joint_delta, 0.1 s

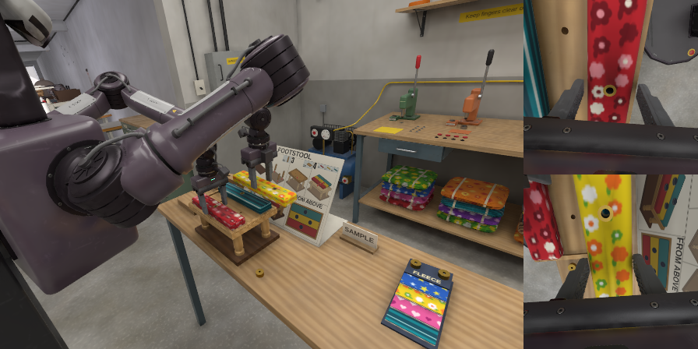R joints 122 32 -121 95 -72 26 -105, 520 -163 232, 1 5 -100, 97 -25 -1, 55. L joints 113 6 -116 99 -64 19 77, 430 -23 155, 0 0 -100, -96 26 0, 66. Torso joints 779. Base. Camera -83 -604 589, 74 54 -41, 55 -83 -10

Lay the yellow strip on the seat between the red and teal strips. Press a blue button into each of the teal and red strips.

R501500500501500500500487 L526509519500479529492480 B500500500
